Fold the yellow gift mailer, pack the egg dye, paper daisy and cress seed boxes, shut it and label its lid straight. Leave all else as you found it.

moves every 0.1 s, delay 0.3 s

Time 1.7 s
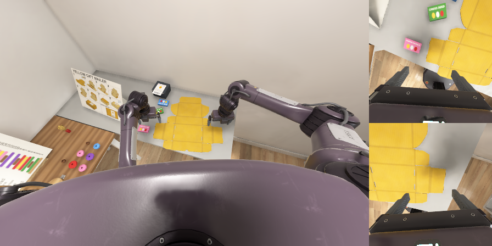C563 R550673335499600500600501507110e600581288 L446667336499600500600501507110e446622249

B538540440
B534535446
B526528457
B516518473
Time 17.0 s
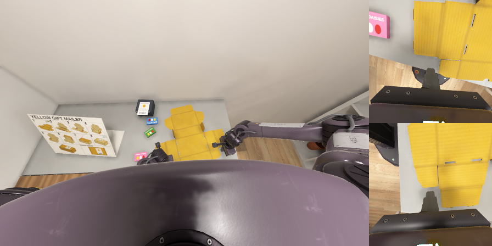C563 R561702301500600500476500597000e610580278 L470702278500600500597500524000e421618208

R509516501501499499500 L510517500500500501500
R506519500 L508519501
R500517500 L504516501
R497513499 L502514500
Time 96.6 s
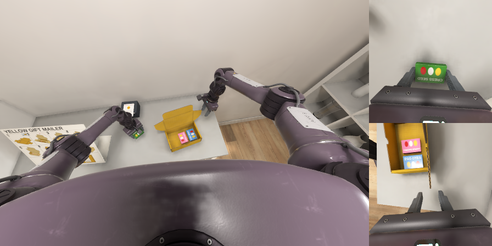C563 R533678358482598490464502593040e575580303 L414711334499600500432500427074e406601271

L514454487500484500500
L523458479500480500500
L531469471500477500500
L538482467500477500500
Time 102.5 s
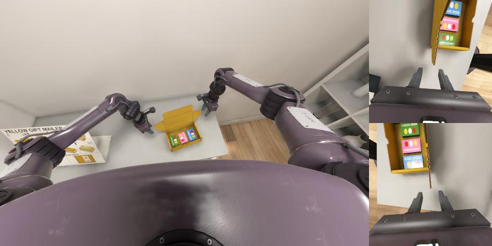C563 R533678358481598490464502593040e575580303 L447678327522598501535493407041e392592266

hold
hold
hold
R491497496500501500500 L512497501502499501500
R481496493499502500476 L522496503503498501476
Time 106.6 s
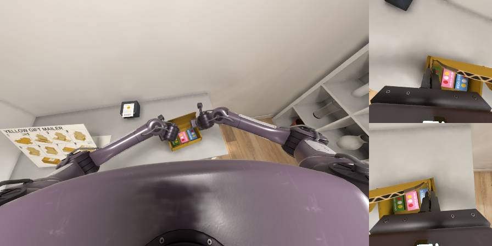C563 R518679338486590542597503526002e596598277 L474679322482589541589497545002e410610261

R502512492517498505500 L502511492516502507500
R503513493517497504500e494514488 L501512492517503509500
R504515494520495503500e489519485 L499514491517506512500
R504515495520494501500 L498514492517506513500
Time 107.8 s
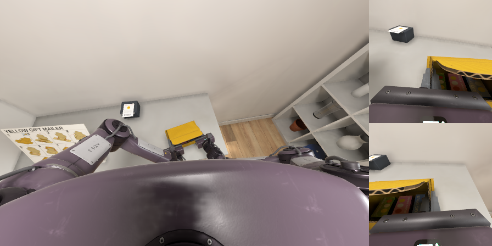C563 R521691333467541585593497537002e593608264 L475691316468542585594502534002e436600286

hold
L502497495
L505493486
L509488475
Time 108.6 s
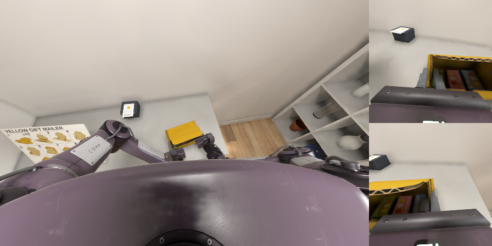C563 R521691333467541585593498537002e594608264 L477688308468542585594503534015e436601286

R499501499 L456501486474500489500
L460501497473500487540
L471499512474501486540e425473464
L479497525477501486540e440484455
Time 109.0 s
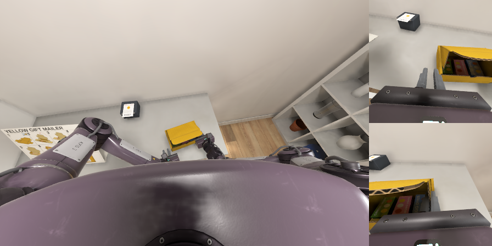C563 R521691333467541585593498537002e593608264 L468685296473564572594502533015e422596286

L481496533478501486540e461489465
L482496537478501485540e480487485
L484495539479501485540e493486502
L487495536480501486539
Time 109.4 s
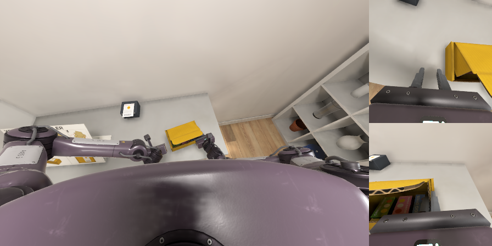C563 R521691333467541585593497537002e594608264 L457684303490590543594495532039e392585273

L491495527484500489500
L495495518489500492500
L498497508494500496500
hold
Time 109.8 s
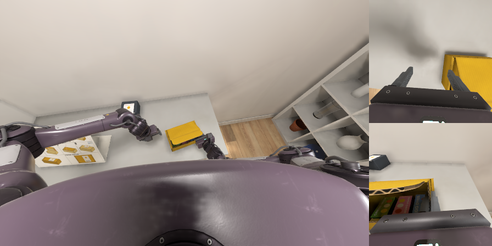C563 R521691333467541585593497537002e594608264 L450682319511599513593485535097e386580271

hold
L513499504501501499500
L527499510
L540499515501500499500
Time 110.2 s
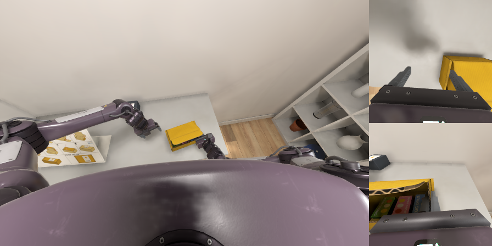C563 R521691333467541585593497537002e594608264 L449681322516599506592483536100e388579274

L548499519502500498500e532509525
L550499518502500497500e535508525
L546500517
L533507511501500499500
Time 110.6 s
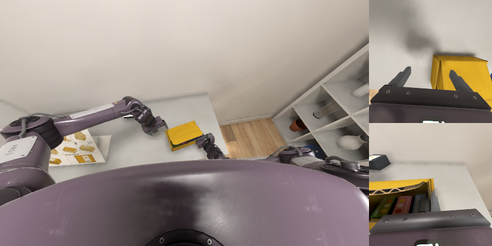C563 R521691333467541585593497537002e594608264 L462681328518598507592481535100e395582279

L520513506501500499500
L508518501
L502519499
L500519498
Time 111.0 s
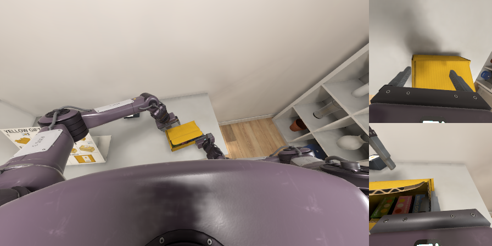C563 R521691332467541585593497537002e593608264 L479683334520598508591478535100e408586287

R499501499500500500513 L500517497
L500511498
hold
hold
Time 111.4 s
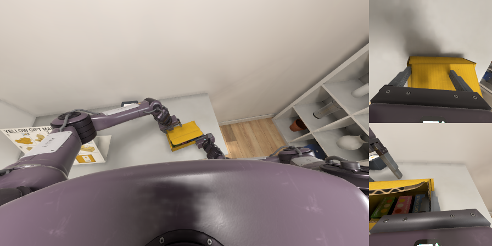C563 R521691333467541585593497537002e594608264 L481691334520598508591478535100e413590288

R500501500
hold
R500500499
R503496490
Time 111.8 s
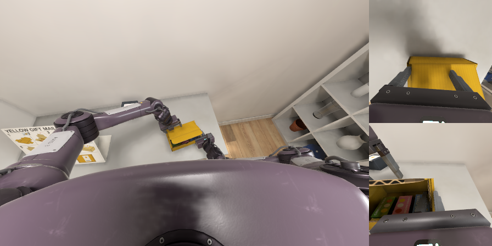C563 R521691333467541585593497537015e593608265 L481691335519598508592480535100e415590289

R507490480
R511484469499500500500
R512480461499500499485e521487489
R503481455496500499500e517490490
R491482455493501498500e511494490
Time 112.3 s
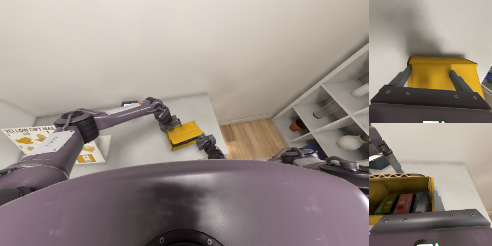C563 R523690328467541585593497537015e596607263 L481691335519598508592480535100e415590289

R483483455490501497500e505499490 L500512498499500501500
R480484456489501497500e500503491 L501513498498500504500
R474484461486501496500 L501514498498501506500
R467484469484501495500 L501515498498501507500
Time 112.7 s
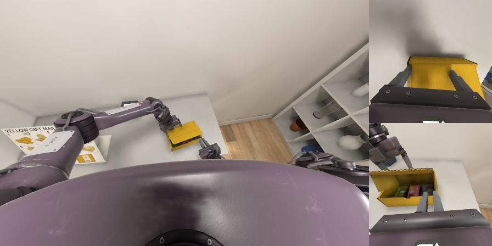C563 R524681310468547582593498537005e603603258 L480691335518598508592480535100e414590289

R460486482481501493500 L500515498498500507500
R456490495479501492500 L500514498498500506500
R459501506479500492500
R467513512481500493500
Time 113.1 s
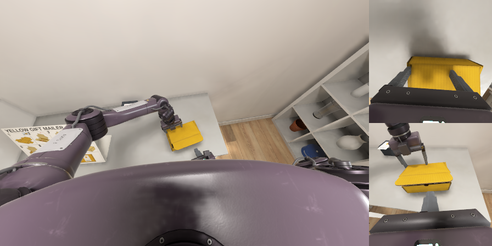C563 R513674293473565571593500536000e601606255 L481692336509600504593490535100e423590293

R481520513486500494500
R493521511490500496500
R499515507
R501506502498500500500
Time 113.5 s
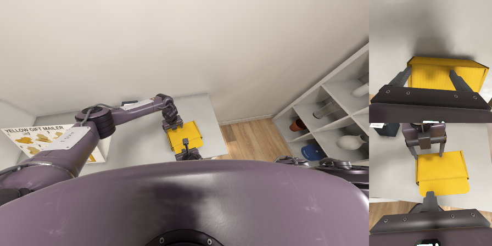C563 R496674294482586548594500535000e589614256 L481693335503600501594497535100e428590294

hold
hold
hold
hold
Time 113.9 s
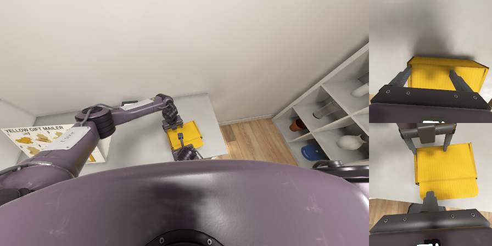C563 R494680297485591540593500535000e585617249 L481693335502600502594497535100e428590294

R500500501
hold
R500501501
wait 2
R499509501
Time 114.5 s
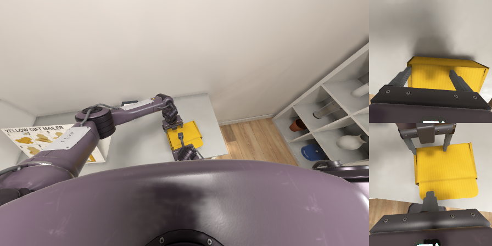C563 R494680298485591540594500535000e585617248 L481693335502600502594497535100e428590294

R498519501
R499525500
R500526498
R501526496
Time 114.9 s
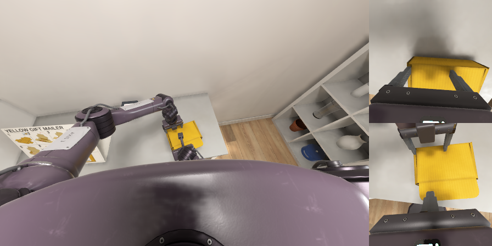C563 R493682298485591540593500536000e584618248 L481693335502600502594497535100e428590294

R502526496
R501525498
R500524500e492502501
R498521504
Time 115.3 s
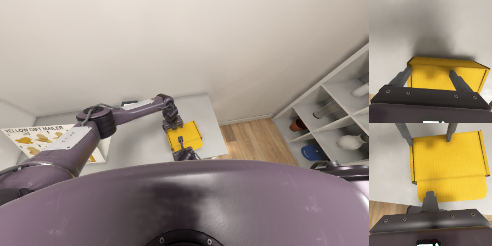C563 R493693297485590540594500535000e581619245 L481694335501600501594498535100e429590294

R497518508
R497515509
R498514509
R500510502501499500500 L499508499501500495500
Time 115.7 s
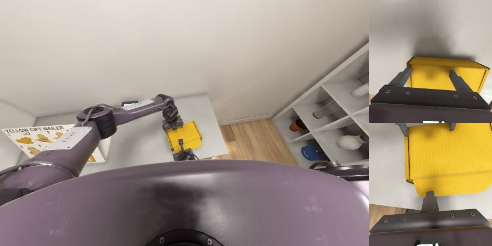C563 R493702298484590540594500535000e578620246 L481694336501600502594498535100e429590294

R504505492505499501500 L498507499501500492500
R509497478509500503500 L497505499502499490500
R512483469514500505500 L497504499504499489500e473501491
R509470474519500507500 L497504499505500488500
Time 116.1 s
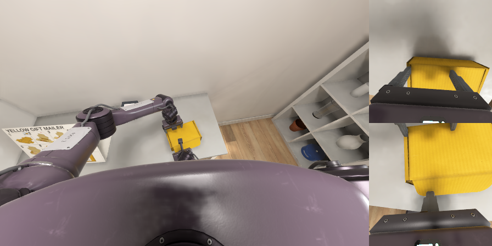C563 R492702300483589542594501535000e577620247 L480694336503600503594496535100e427590294

R505462486523500509500 L497504499505501489500
R501458498524500509500 L497505499504500492500
R499457505523501508500 L497507499502500495500
R497463507519501507500
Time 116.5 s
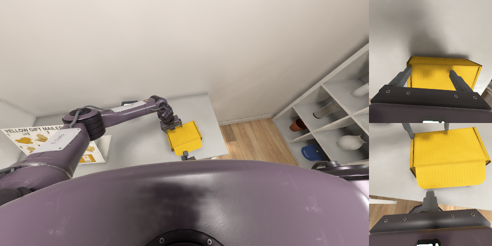C563 R496696288477577559593500536000e584618243 L481692335514599505592485535099e418589291

R497473506514500505500
R499485504508500503500
hold
hold
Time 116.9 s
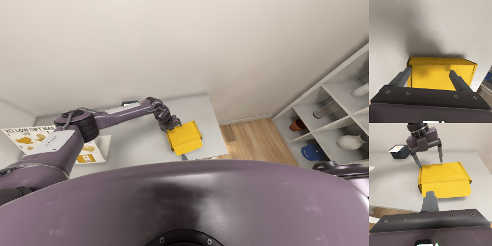C563 R496679289469552580593500536000e586617240 L481691336519598507592480535099e415589290

R499500499
hold
hold
R499500500
R498500500
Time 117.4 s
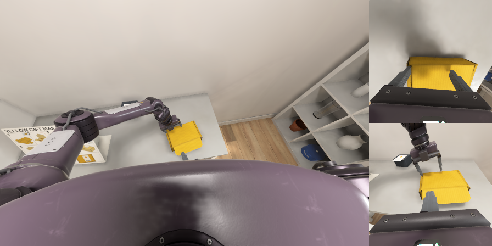C563 R496675290468545583593500536000e586617239 L480691335519598508592480535099e415589289

hold
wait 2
R500511499
R500523498
R500534498
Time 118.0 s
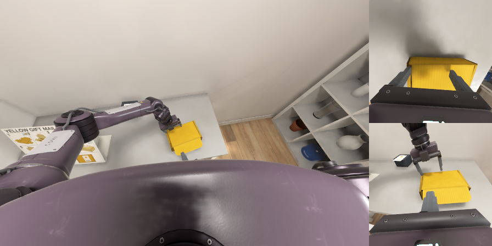C563 R496675290468545583593500536000e585618239 L480691336519598508592480535099e415589289

R500540497499500500500
R500540498
R499536500
R498526504
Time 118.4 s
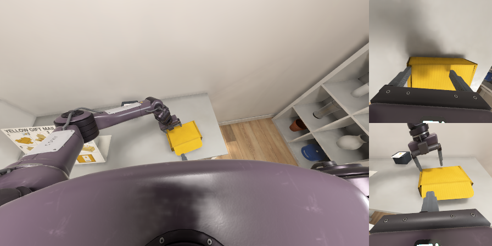C563 R496684289468545583593500536000e582619238 L480691335519598508592480535099e415589289

R497516507e487503505
R496507509e492502507
R496499510e498501506
R497492507e503500505
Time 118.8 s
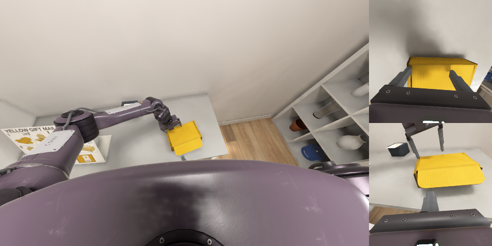C563 R496699290468545583593500536000e574622236 L480691336519598508592480535099e415589289

R499487502e507499504
R499483500
R500479501
R499476503
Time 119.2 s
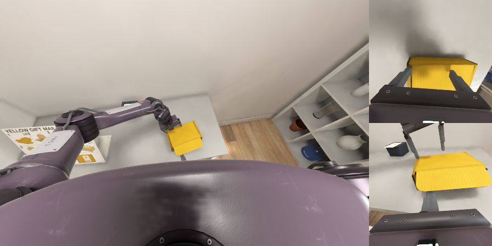C563 R494700294468546583593500536000e573622239 L481691335519598508592480535099e415589289

R498474504
R497474505
R497477506
R498481506
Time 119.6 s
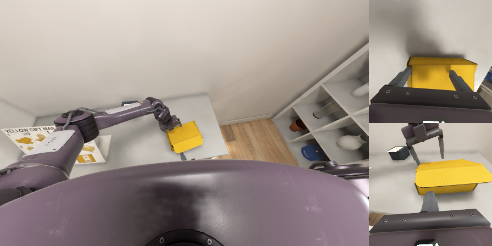C563 R494691294468546583593500536000e578620240 L480691336519598508592480534099e415589289

R498485505e503499506
R498490504
R498494502
R501494496
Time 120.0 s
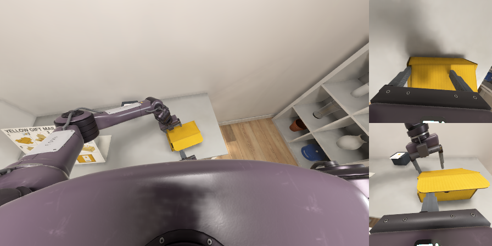C563 R493681297468546583593500536000e582619241 L480691336519598508592480534099e415589289

R503494490
R504494487
R504493488
R504496490
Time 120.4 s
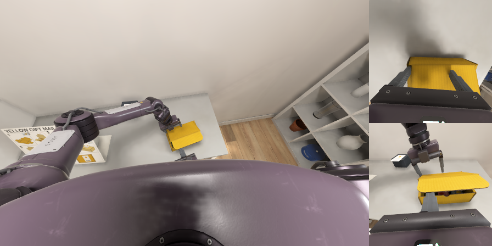C563 R493677297468546583593500536000e583618242 L480691335519598508592480534099e415589289

R503498492
hold
hold
R499500500
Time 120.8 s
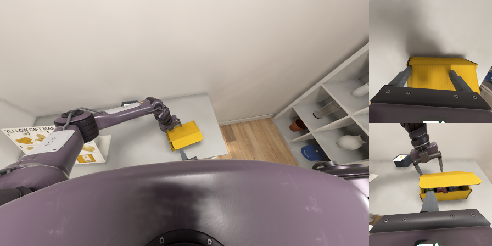C563 R495675292468546583593500536000e585618240 L480691336519598508592480534099e415589290

hold
R499499501
R496495507496501498500
R493492514493501497500
R492496515495500498500
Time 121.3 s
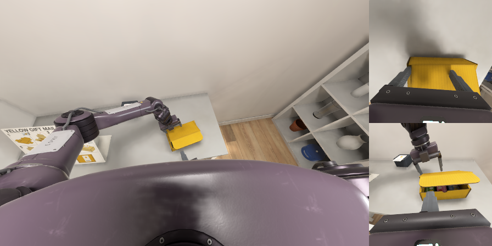C563 R495675291468546583593500536000e586618239 L480691336519598508592480534099e415589289

R495504512
R497512507503500501500e494502506 L499509498501500498500
R498516504506500502500
R497517505506500502500
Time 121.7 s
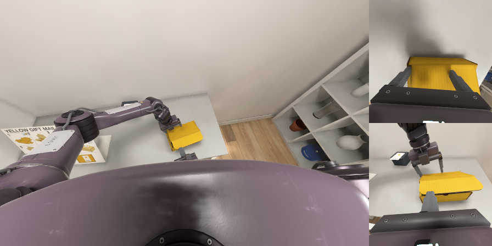C563 R493673296470552580594500535000e585618242 L480691335519598508592480535099e415589289

R496517508
R495516511498500499500
R494514514494500498500 L499509497500500498500
R493513515492500498500
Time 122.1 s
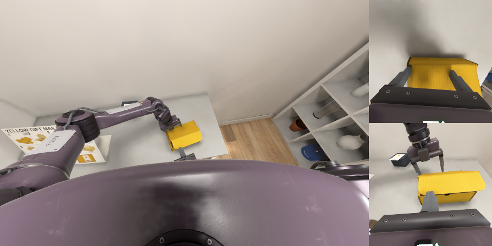C563 R492680299469546583594500535000e581619243 L480691336518598508592480534099e415589290

R493513517493500498500
R493512517496500498500 L499509497
R494510515498500499500
R496507508 L499511497500500501500
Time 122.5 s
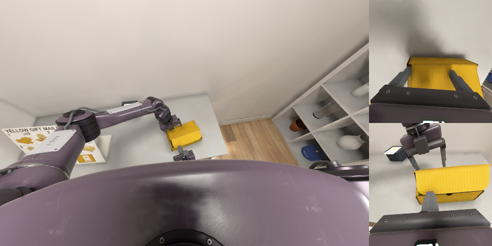C563 R490686303471554579594500535000e579620245 L480691336518598507592481535099e416589290

R499505503 L499512497499500503500
R500504500 L499512497498500504500
R500503500500500500500 L499513497498501505500
L499513497498500505500
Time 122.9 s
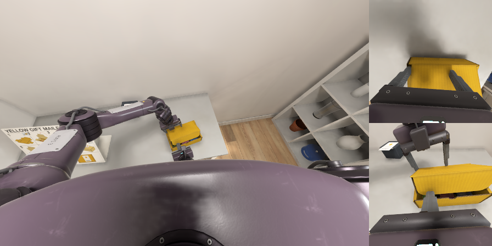C563 R489690308471557577594500535000e577621247 L481692336515599507592484535099e417589290

R499499500500500500500 L499512498498500504500
R501492498e505499503 L499512498499500503500
R502486498e507498503
R500486501
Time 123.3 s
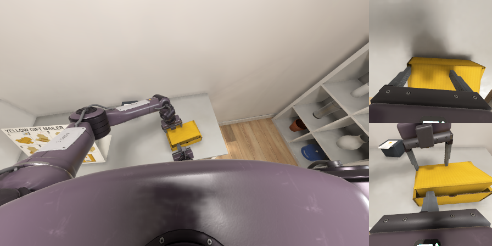C563 R489692307472558577594500535000e576621247 L481693336507600503593493535099e424589293

R497488505 L499510498500499500500
R496496510
R496506511
R497514506
